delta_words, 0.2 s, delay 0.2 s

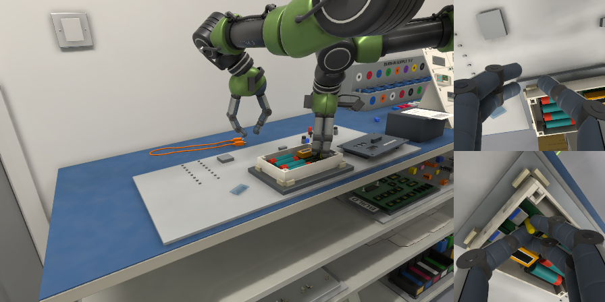R 207 257 625, -11 98 -17, -21 -19 -96, 0, tips 0 -5 143, 12 9 146, -12 0 143. L 43 204 675, 0 100 0, 98 0 18, 17, tips 0 18 146, 12 -16 147, -12 -17 146. Base. Camera 308, -3 36 93, 100 7 0

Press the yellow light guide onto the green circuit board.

R up 4 tipaway 0t500500499i500501500m500501500 L right 0 tipaway 0 open 1t500501500i500500500m500500501 B500500500
